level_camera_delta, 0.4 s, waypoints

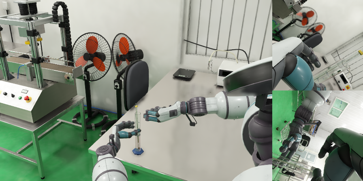R 57 675 1191, -75 18 64, -66 -5 -75, 17, tips 24 32 133, 26 84 135, 9 54 93. L -15 791 1223, 87 0 50, 50 0 -87, 47, tips 21 -24 153, 30 -91 155, 5 -91 154. Camera 957, 0 42 91, 100 1 0

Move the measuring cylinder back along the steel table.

R525500479500499500501t500500500i500500500m500500499 L432485461499501500513t501506500i500493500m500493500
